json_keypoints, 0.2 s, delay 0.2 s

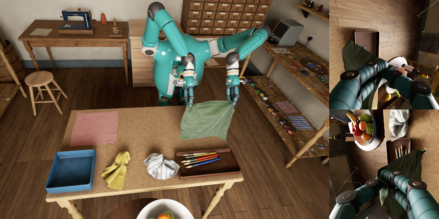R 544 -61 331, 66 1 -75, -75 3 -66, 0, tips 0 -5 146, 12 2 147, -12 3 147. L 550 175 337, 67 -1 -74, 74 1 67, 0, tips 0 4 145, 12 -2 146, -12 -3 148. Base. Camera 1262 -337 1000, -71 14 -69, 13 99 7
{"right": {"points": [464.8, -63.0, 420.8, 551.4, -61.7, 337.2, 536.4, -61.2, 324.0], "thumb": [0.0, -5.4, 146.0], "index": [11.5, 2.0, 147.3], "middle": [-11.5, 3.1, 147.0]}, "left": {"points": [469.8, 176.3, 426.2, 557.6, 174.8, 343.7, 542.7, 174.6, 330.3], "thumb": [0.0, 3.9, 144.9], "index": [11.5, -2.1, 146.4], "middle": [-11.5, -2.8, 147.8]}, "base": [0.0, 0.0, 0.000]}

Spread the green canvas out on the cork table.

{"right": {"points": [467.5, -62.2, 423.0, 554.8, -62.5, 340.0, 539.8, -61.9, 326.7], "thumb": [0.0, 16.8, 133.3], "index": [11.5, -16.0, 138.0], "middle": [-11.5, -13.3, 138.4]}, "left": {"points": [471.3, 177.3, 424.0, 559.5, 175.8, 342.0, 544.7, 175.6, 328.6], "thumb": [0.0, -17.7, 132.1], "index": [11.5, 15.1, 137.1], "middle": [-11.5, 16.7, 137.3]}}
